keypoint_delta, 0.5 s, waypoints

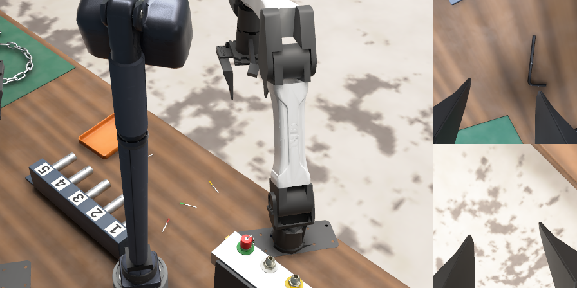R 110 864 1038, 0 99 -11, -99 -2 -16, 75. L -464 866 933, 7 100 -3, -97 6 -22, 75. Camera 976, 3 70 71, 100 -4 0

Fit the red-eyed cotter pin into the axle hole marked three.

R414530370468486431532491466
